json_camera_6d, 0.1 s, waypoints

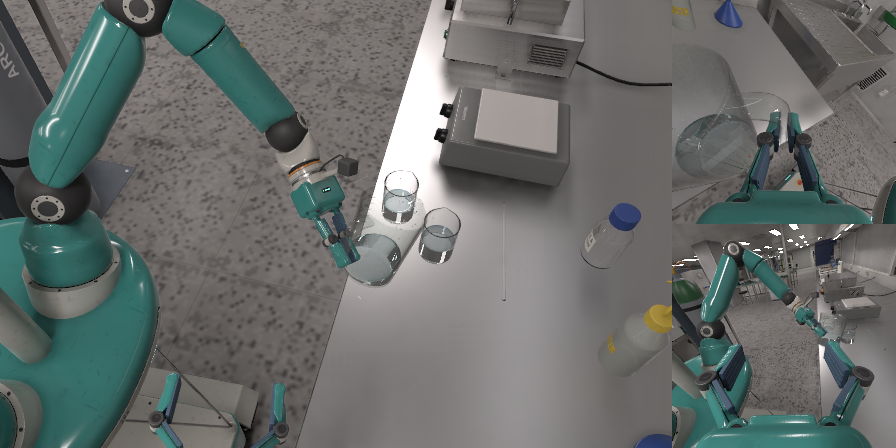R -115 168 560, 3 -75 66, 99 12 10, 96. L 17 52 865, 43 90 -10, -72 27 -64, 9. Camera 902, 0 -61 -80
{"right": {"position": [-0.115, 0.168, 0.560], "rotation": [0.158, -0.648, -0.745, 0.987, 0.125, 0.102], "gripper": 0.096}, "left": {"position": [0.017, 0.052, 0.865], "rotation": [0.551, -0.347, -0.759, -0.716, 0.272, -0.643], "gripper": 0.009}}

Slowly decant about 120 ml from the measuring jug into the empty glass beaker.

{"right": {"position": [-0.115, 0.167, 0.559], "rotation": [0.158, -0.648, -0.745, 0.987, 0.124, 0.101], "gripper": 0.096}, "left": {"position": [0.025, 0.090, 0.847], "rotation": [0.517, -0.342, -0.785, -0.717, 0.328, -0.615], "gripper": 0.000}}
